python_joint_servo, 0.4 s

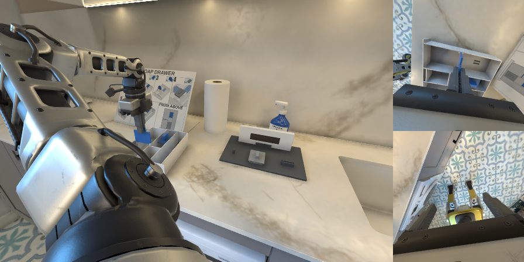R joints 124 19 -80 108 -52 98 -85, 278 -19 248, 0 0 -100, 0 -100 0, 110. L joints 47 130 -72 81 -61 78 -89, 105 686 106, 1 1 -100, 66 75 1, 3. Torso joints 426. Head 68 27. Camera 75 85 388, 34 83 -45, 93 -38 0
right.servo_j([2.162, 0.338, -1.391, 1.891, -0.915, 1.717, -1.486])
right.gripper.move(0.110)
left.servo_j([0.827, 2.268, -1.261, 1.414, -1.065, 1.360, -1.554])
left.gripper.move(0.003)
torso.move(0.426)
head.move(1.184, 0.471)

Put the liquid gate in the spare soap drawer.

left.servo_j([0.836, 2.260, -1.289, 1.423, -1.070, 1.333, -1.551])
left.gripper.move(0.000)
